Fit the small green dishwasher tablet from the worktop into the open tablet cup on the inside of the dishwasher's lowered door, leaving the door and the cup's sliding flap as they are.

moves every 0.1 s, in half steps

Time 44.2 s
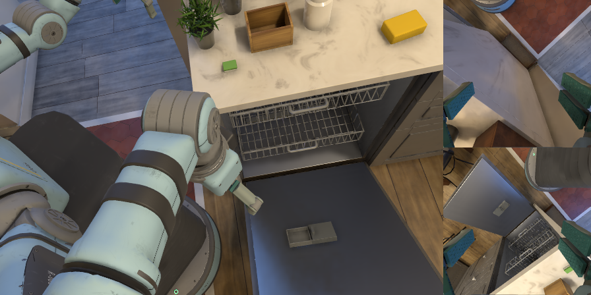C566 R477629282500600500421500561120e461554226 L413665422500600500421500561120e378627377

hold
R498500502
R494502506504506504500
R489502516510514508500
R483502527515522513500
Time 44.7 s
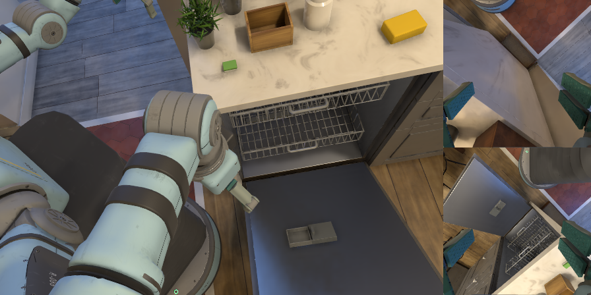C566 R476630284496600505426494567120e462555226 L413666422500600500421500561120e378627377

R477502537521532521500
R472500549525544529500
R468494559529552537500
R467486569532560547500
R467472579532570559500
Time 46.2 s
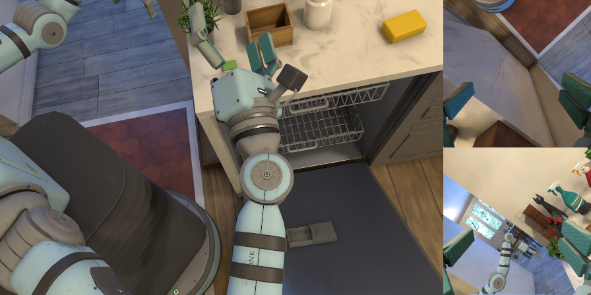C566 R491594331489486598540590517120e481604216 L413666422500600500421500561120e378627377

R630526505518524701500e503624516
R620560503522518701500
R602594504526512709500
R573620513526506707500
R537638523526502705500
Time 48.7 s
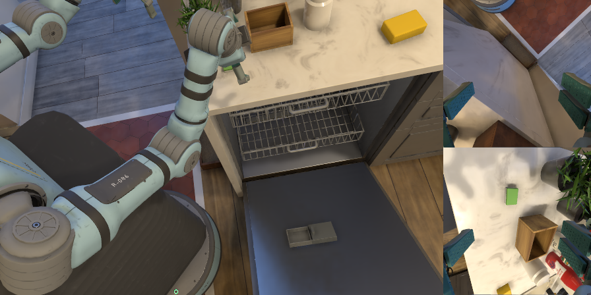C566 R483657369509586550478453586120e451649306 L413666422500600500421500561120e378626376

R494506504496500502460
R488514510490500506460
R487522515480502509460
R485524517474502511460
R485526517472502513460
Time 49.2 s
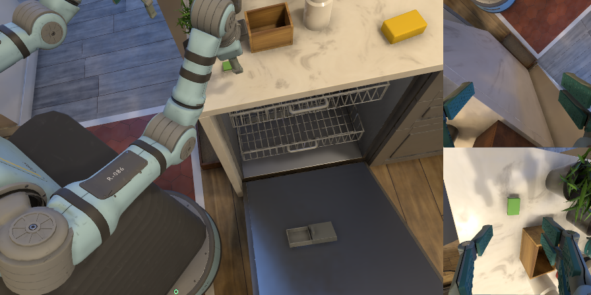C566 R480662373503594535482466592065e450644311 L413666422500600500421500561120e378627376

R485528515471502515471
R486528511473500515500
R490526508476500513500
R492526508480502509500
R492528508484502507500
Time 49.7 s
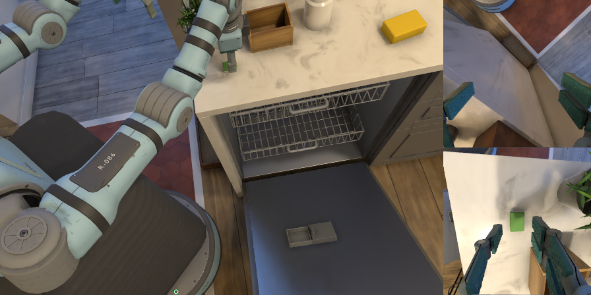C566 R476671375491599511486488598046e452628318 L413666422500600500421500561120e378627376

R492530508492502504500
R494532508
R498528506
R500518504
R500508502
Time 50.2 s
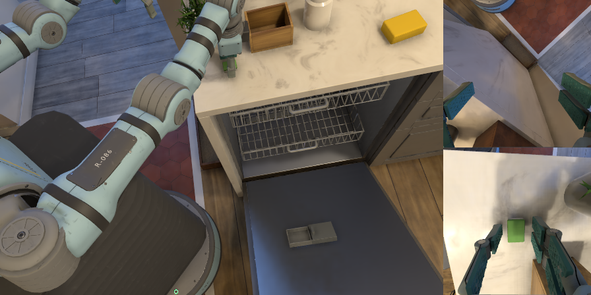C566 R475677377489599509487490599046e452623319 L413666422500600500421500561120e378627376

hold
hold
R500500500500500500476
hold
hold
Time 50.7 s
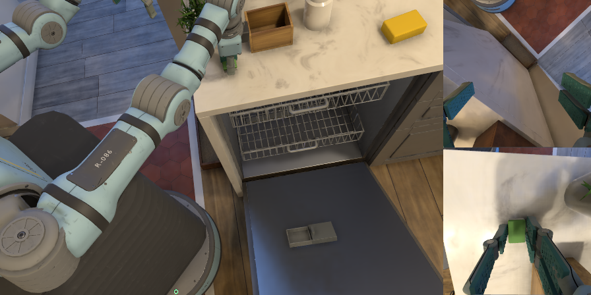C566 R475677377490599509487490599026e452624319 L413666422500600500421500561120e378626377

hold
hold
hold
R508484496500502500495
R518470489498506498500
R537464475494514496500
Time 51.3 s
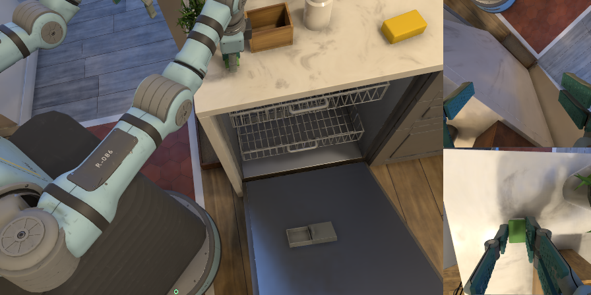C566 R478673375491599509490491599026e453623318 L413666422500600500421500561120e378626377

R556466458492524494500
R570474445490530494500
R574486439488532492500
R574490437488534492500
R570494435488536490500
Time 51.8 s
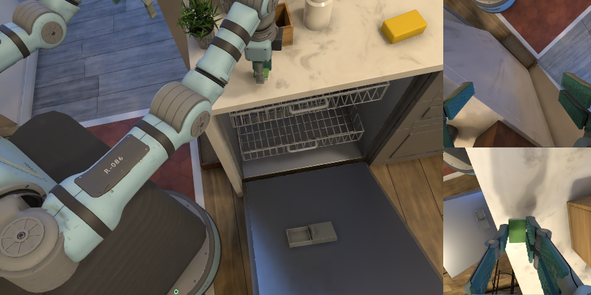C566 R497668360498600501519499598026e461623313 L413666422500600500421500561120e378626377

R566496435488536490500
R561500434488534490500
R555506434490534490500
R550512434490534490500
R544518434488534490500
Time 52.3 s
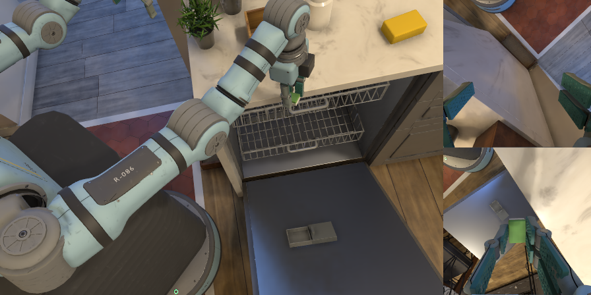C566 R512669342505599491550505587026e468626306 L413666422500600500421500561120e378626377

R540524434488536488500
R532532441490534488500
R524542441490534488500
R516552441487532486500
R508564442487532484500
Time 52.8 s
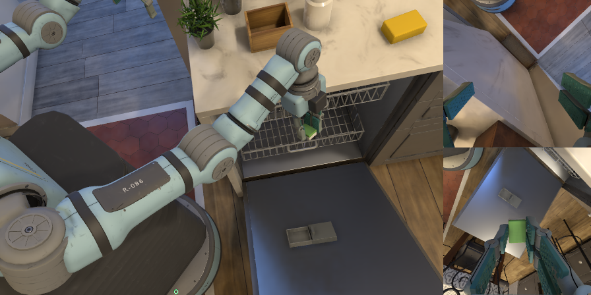C566 R519679327511597480573506568026e470636299 L413666422500600500421500561120e378626377

R500574444489532484500
R492582442489532484500
R485580435489532484500
R483574429491530484500
R483566423491530486500
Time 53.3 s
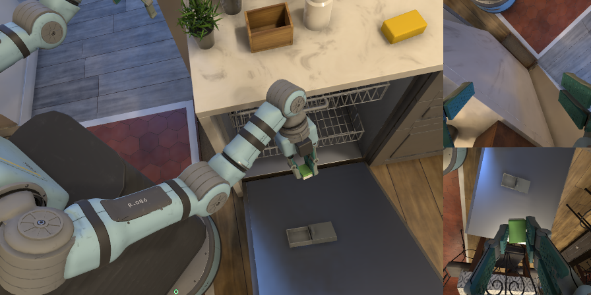C566 R516702308517592466592498540026e465654287 L413666422500600500421500561120e378626377

R483556423489530486500
R485542431492526488500
R486532439492522492500
R488520454494516494500
R493510470496510496500
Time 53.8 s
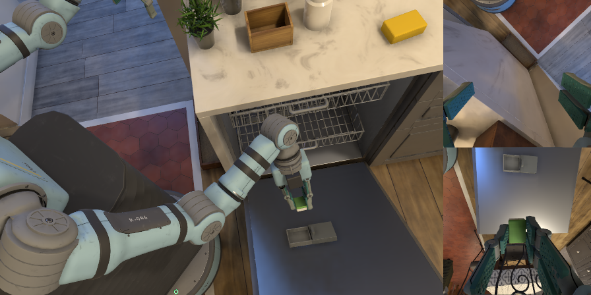C566 R513711292517588456597491521026e460664276 L413666422500600500421500561120e378626377

R497504484498506498500
hold
R500500500
hold
hold
R500504500e500506500 L500504500e500506500
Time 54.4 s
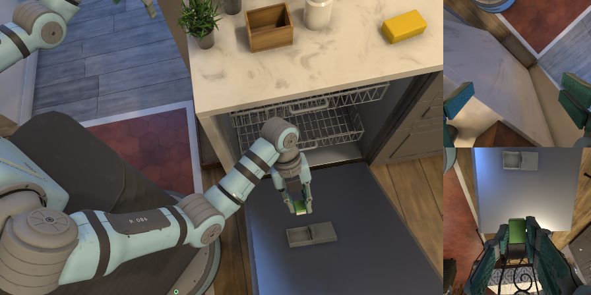C566 R513712291517588455598491519026e460664274 L413666422500600500421500561120e378626377

R500510500e500512500 L500510500e500512500
R500518500e500520500 L500518500e500520500
R500524500e500526500 L500524500e500526500
R500534500e500536500 L500534500e500536500
R500540500e500542500 L500540500e500540500
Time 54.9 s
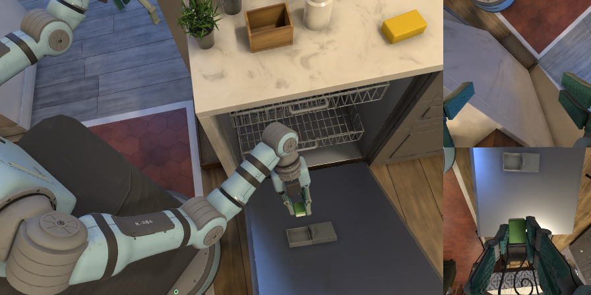C566 R513718291517588455598491519026e460670274 L413672422500600500421500561120e378633377

R500544500e500542500 L500544500e500544500
R500550500e498542502 L500548500e498546498
R498548500e498542502 L498548500e500546498
R498540500e500540500 L498542500e500542500
R500536500e500538500 L500536500e500538500
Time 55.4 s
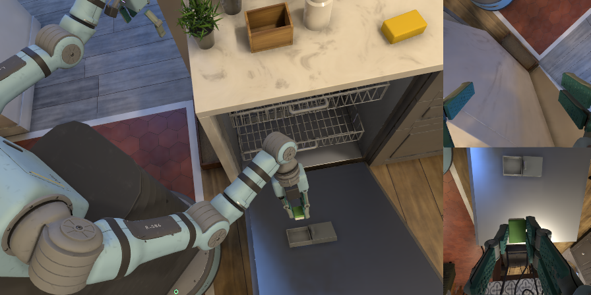C566 R513732291517588455598491519026e460682274 L413686422500600500421500561120e378645376

R500540500e500540500 L500538498e500540500
R500540500e500540500 L500540500e500542500
R500538500e500542500 L500540500e500540500
R500538500e500540500 L500538500e500540500
R500540500e500540500 L500540500e500540500
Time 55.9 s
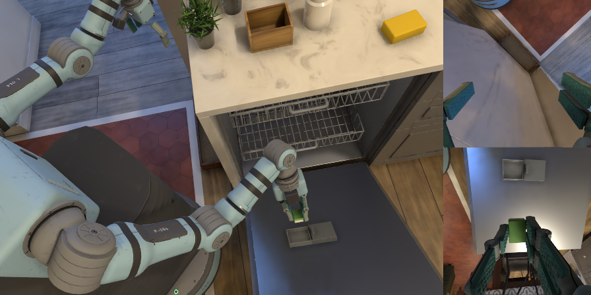C566 R513743291517588455598491519026e460693274 L413697422500600500421500561120e378656376

R500540500e500540500 L500542500e500540500
R500540500e500542500 L500540500e500542500
R498542500e500544500 L500542500e500544500
R498542500e500544500 L500542500e500544500
R500542500e500542500 L500542500e500542500
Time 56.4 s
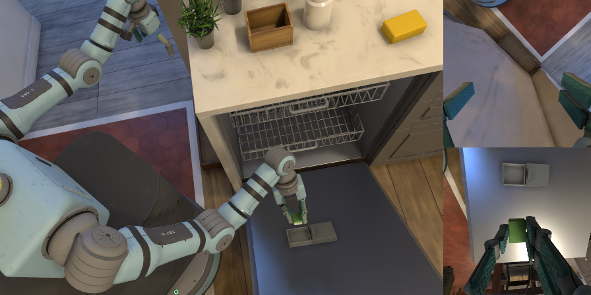C566 R513754291517588455598491519026e460704274 L413708422500600500421500561120e378667376

R500542498e500542500 L500540500e500542500
R500542500e500542500 L500542500e500544500
R500540500e500542500 L500540500e500544500
R500542500e500544500 L498542498e500544500
R500542500e500542500 L500542500e500544500
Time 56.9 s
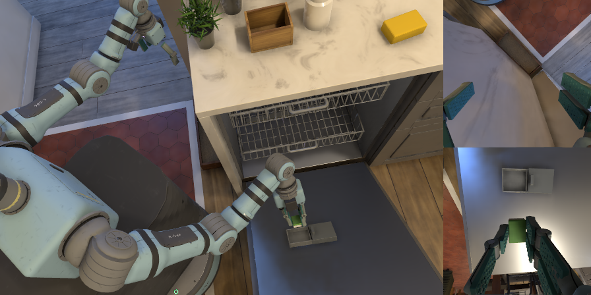C566 R513766291517588455598491519026e460716274 L413720422500600500421500561120e378679376

R500544500e500542500 L500544500e500544500
R500542500e500542500 L500542500e500542500
R500540500e500542500 L500540500e500540500
R500540500e500542500 L500540500e500542500
R500542500e500544500 L498542500e500544500
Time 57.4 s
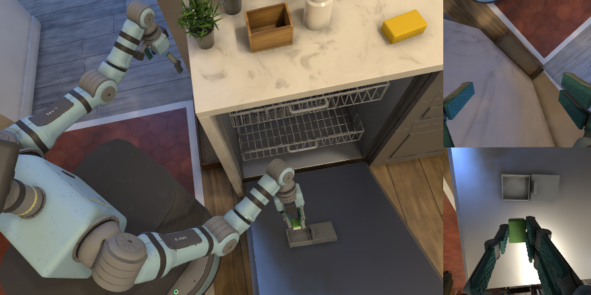C566 R513778291517588455598491519026e460727275 L413731422500600500421500561120e378690376

R500544500e500544500 L500544500e500544500
R500542500e500542500 L500544500e500542500
R498540500e500542500 L500542498e500542500
R498538500e500540500 L500538500e500540500
R500534498e500540500 L500532500e500536500
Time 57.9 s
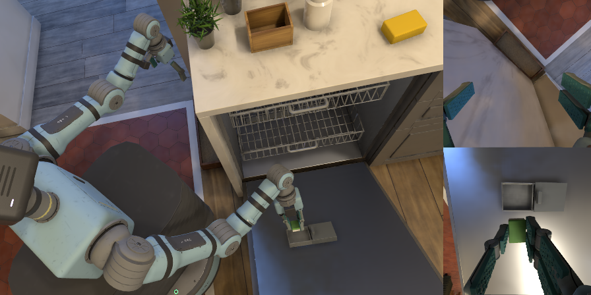C566 R513788291517588455598491519026e460739274 L413742422500600500421500561120e378702376

R500526500e502538498 L500524500e500532502
R500518500e502528500 L498520500e500524502
R500510500e502512502 L498512500
hold
hold
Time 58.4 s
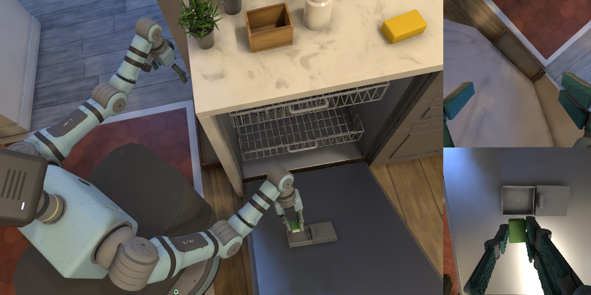C566 R513792291517588455598491519026e460745274 L413746422500600500421500561120e378707377

R502518506
R506538512
R511558518
R513572518
R510570504504498498500
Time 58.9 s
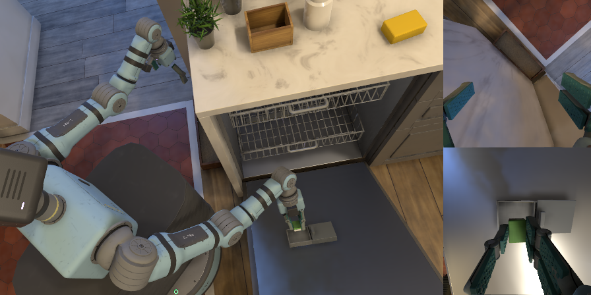C566 R515804293515587454598493519026e462741281 L413746422500600500421500561120e378707377

R508560490
R507548482
R505538480
R503526484
R502518488
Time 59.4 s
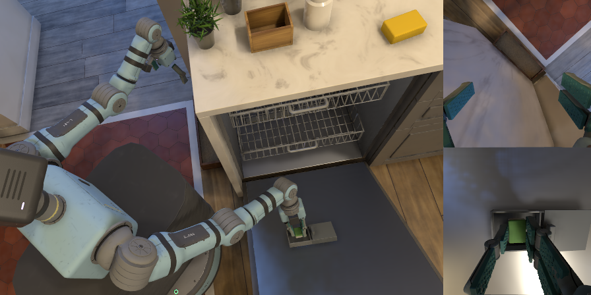C566 R516816289517588455598491519026e463739282 L413746422500600500421500561120e378707377

hold
hold
hold
R500500500
R502504498
R502506496
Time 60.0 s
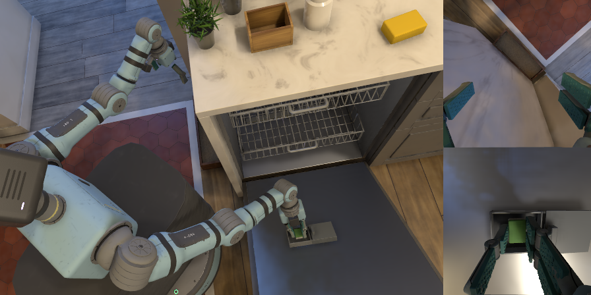C566 R516818288517588456598491519026e464739282 L413746422500600500421500561120e378707377

R500506496
R500506496
R502506496
R502506496
hold
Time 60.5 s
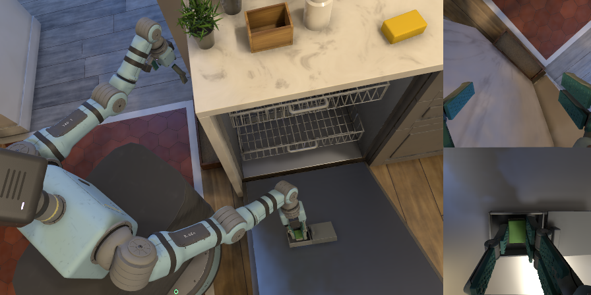C566 R517819287517588455598491519026e465737283 L413746422500600500421500561120e378707377

R500500500
hold
hold
hold
hold
hold
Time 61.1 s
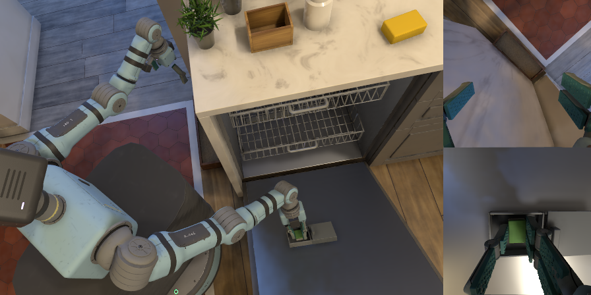C566 R517819287517588456598491519026e465738283 L413746422500600500421500561120e378707377

R500500500500500500510
R500500500500500500508
hold
hold
R498494504
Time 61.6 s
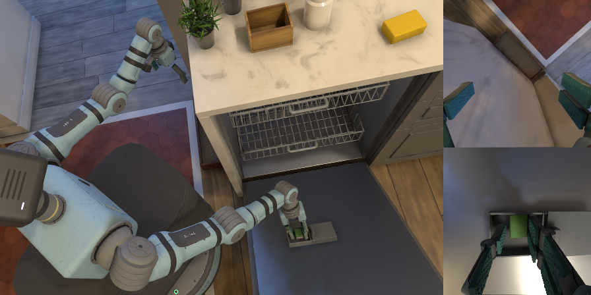C566 R517819287517588456598491519034e465738283 L413746422500600500421500561120e378707377

R498482510
R497466516
R495452522
R493436526
R493422526
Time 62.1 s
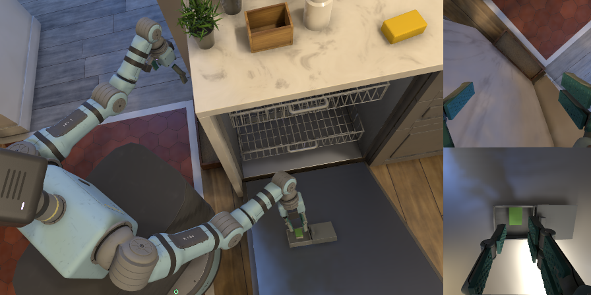C566 R516806293517588457598491520034e462742280 L413746422500600500421500561120e378707377

R491418522498502502540
R493426516498502502540
R494442508498502502540
R496458504498502502539
R498476502
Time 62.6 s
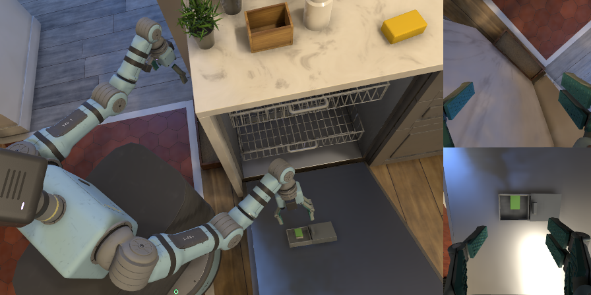C566 R514790297517589457598491519090e461742280 L413746422500600500421500561120e378707377

R500490500
hold
hold
hold
hold
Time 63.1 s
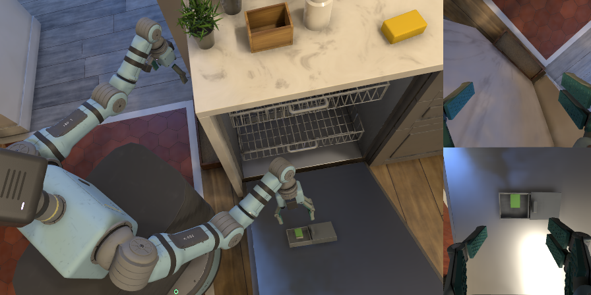C566 R514789297516588456598492519090e462741280 L413746422500600500421500561120e378707377

hold
hold
hold
hold
hold
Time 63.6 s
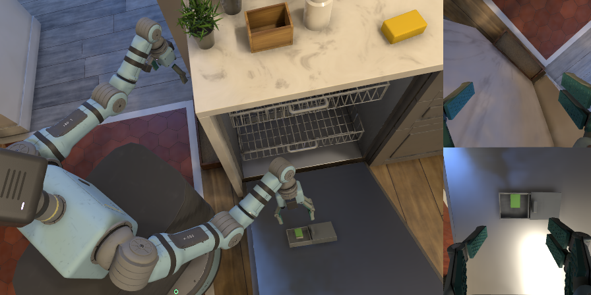C566 R514789297516588456598492519090e462741280 L413746422500600500421500561120e378707377

done
